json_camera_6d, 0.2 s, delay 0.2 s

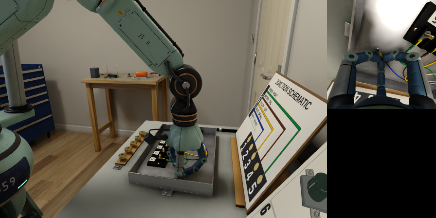R 57 175 556, 3 95 31, 36 -30 88, 3, tips 0 -10 132, 11 6 132, -6 2 132. Base. Camera 343, -3 -95 -31
{"arm": {"position": [0.057, 0.175, 0.556], "rotation": [-0.934, -0.080, 0.348, 0.356, -0.301, 0.885], "gripper": 0.003, "thumb": [0.000, -0.010, 0.132], "index": [0.011, 0.006, 0.132], "middle": [-0.006, 0.002, 0.132]}, "base": [0.000, 0.000, 0.000]}

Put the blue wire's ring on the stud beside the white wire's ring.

{"arm": {"position": [0.057, 0.150, 0.552], "rotation": [-0.921, -0.090, 0.379, 0.388, -0.298, 0.872], "gripper": 0.000, "thumb": [0.000, -0.008, 0.131], "index": [0.006, 0.004, 0.130], "middle": [-0.003, 0.002, 0.129]}, "base": [0.000, 0.000, 0.000]}
